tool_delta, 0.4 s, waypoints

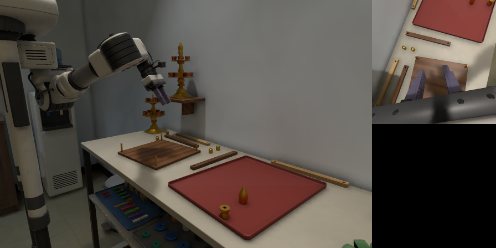R -89 130 1004, 51 84 -19, -35 0 -94, 37. Base. Camera 387, 0 22 97, 100 1 0

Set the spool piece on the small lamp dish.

R570621567471502544503 B500500500
